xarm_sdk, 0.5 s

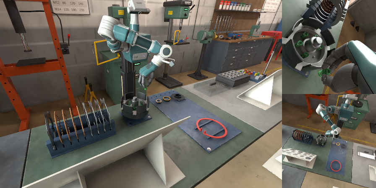R 489 -155 164, -17 2 -99, -5 -100 -1, 6, tips 14 35 124, 24 57 125, 6 57 125, -10 43 56, -22 42 51. Base. Camera 1120 -559 524, -75 44 -49, 50 87 2
arm.set_servo_cartesian([489.0, -155.4, 163.7, -179.5, 9.7, -2.6])
arm.set_gripper_position(57)
arm.move_thumb(14.3, 35.4, 123.8)
arm.move_index(24.3, 57.1, 125.4)
arm.move_middle(6.1, 56.6, 124.5)
arm.move_ring(-9.9, 42.6, 56.0)
arm.move_little(-21.9, 41.6, 51.0)
base.move(0.0, 0.0, 0.0)

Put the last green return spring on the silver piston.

arm.set_servo_cartesian([488.5, -221.3, 146.6, -179.7, 9.8, -20.6])
arm.set_gripper_position(0)
arm.move_thumb(16.3, 42.0, 121.8)
arm.move_index(22.9, 51.5, 123.5)
arm.move_middle(6.1, 54.7, 123.7)
arm.move_ring(-10.0, 42.9, 55.9)
arm.move_little(-21.5, 41.6, 51.0)
base.move(0.0, -0.1, 0.0)
